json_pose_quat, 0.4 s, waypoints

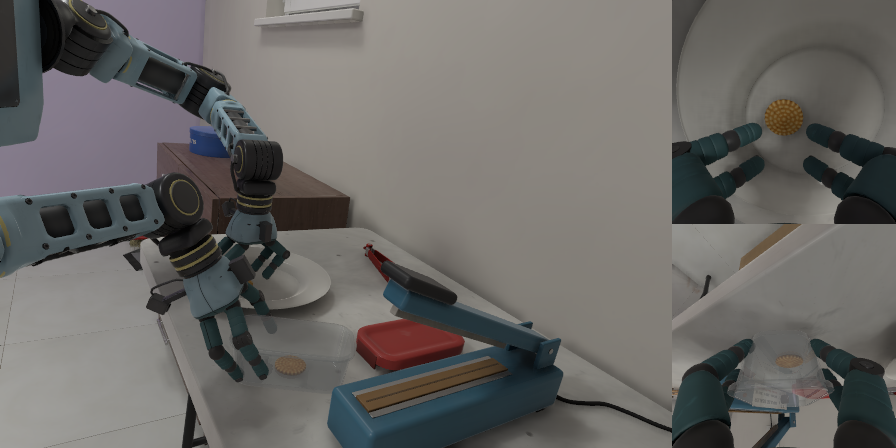R 483 97 33, 53 16 -83, -28 96 0, 54, tips 19 -37 131, 19 33 131, -19 46 131, -19 -54 131. L 378 300 24, 0 0 -100, 53 85 0, 38, tips 19 27 111, 19 -27 111, -19 -27 111, -19 27 111. Camera 682 -400 387, -21 93 -30, 96 26 14
{"right": {"position": [0.483, 0.097, 0.033], "rotation": [0.285, -0.133, 0.948, 0.042], "gripper": 0.054, "thumb": [0.019, -0.037, 0.131], "index": [0.019, 0.033, 0.131], "middle": [-0.019, 0.046, 0.131], "ring": [-0.019, -0.054, 0.131]}, "left": {"position": [0.378, 0.300, 0.024], "rotation": [0.000, 0.275, 0.961, -0.001], "gripper": 0.038, "thumb": [0.019, 0.027, 0.111], "index": [0.019, -0.027, 0.111], "middle": [-0.019, -0.027, 0.111], "ring": [-0.019, 0.027, 0.111]}}

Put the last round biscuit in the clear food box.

{"right": {"position": [0.483, 0.098, 0.032], "rotation": [0.285, -0.133, 0.948, 0.041], "gripper": 0.053, "thumb": [0.018, -0.036, 0.131], "index": [0.019, 0.032, 0.131], "middle": [-0.018, 0.036, 0.131], "ring": [-0.018, -0.049, 0.132]}, "left": {"position": [0.378, 0.300, 0.007], "rotation": [-0.001, 0.279, 0.960, -0.001], "index": [0.019, -0.028, 0.111]}}
